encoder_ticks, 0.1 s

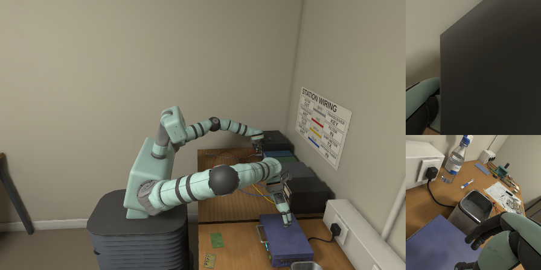R joints 138 57 -120 92 -124 112 -70, 617 -257 154, 17 0 -98, 0 -100 0, 28, tips 13 18 104, 20 59 106, 6 59 105. L joints 111 59 -117 50 -120 86 -89, 700 490 46, 16 2 -99, 8 -100 -1, 8, tips 11 -27 105, 16 -49 106, 4 -48 104. Torso joints 102. Base. Camera 312 -889 822, 1 91 -42, 100 -3 -4
3619,2691,686,3092,643,3318,1250,28,13,18,104,20,59,106,6,59,105,3307,2723,711,2616,687,3024,1033,8,11,-27,105,16,-49,106,4,-48,104,102,0,0,2048

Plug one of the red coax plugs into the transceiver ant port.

3617,2689,686,3087,643,3318,1248,28,13,19,104,20,59,106,5,59,105,3302,2712,714,2594,691,3021,1025,0,25,-55,92,17,-31,98,5,-37,98,102,0,0,2048
